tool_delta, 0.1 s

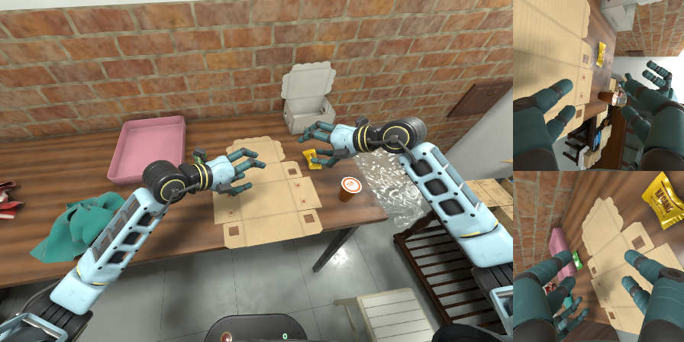R 155 429 428, -61 63 49, 57 77 -28, 59, tips 19 -38 131, 19 38 131, -19 38 131, -19 -38 131. L -16 441 348, 71 49 51, 45 -87 20, 59, tips 19 38 131, 19 -37 131, -19 -37 131, -19 37 131. Base. Head -2 52. Camera 590, 0 79 62, 100 0 0

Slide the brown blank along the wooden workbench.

R498510528504495510501t500500500i500500500m500500500r500500500 L496495519501504487501t500500500i500500500m500500500r500500500 B500500500
